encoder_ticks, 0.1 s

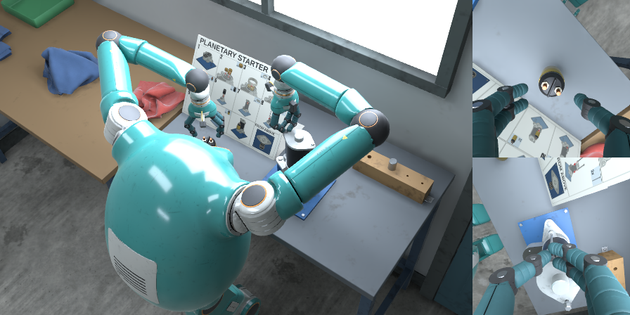R joints 110 49 -75 110 106 -89 98, 392 -50 236, 0 0 -100, 97 -23 0, 0, tips 0 -9 145, 12 4 145, -12 9 146. L joints 84 78 -73 140 -92 81 -148, 308 210 121, 1 0 -100, -65 76 0, 62, tips 0 40 146, 12 -39 147, -12 -39 147. Torso joints 467. Base. Camera -500 -706 1465, 45 44 -78, 63 -77 -8
3301,2608,1194,3299,3249,1037,3161,0,0,-9,145,12,4,145,-12,9,146,3006,2934,1214,3646,996,2969,370,62,0,40,146,12,-39,147,-12,-39,147,467,0,0,2048

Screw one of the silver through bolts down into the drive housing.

3321,2614,1164,3295,3260,1060,3489,0,0,-6,144,12,4,144,-12,7,146,3006,2934,1214,3645,996,2969,369,63,0,40,146,12,-39,147,-12,-40,147,467,0,0,2048
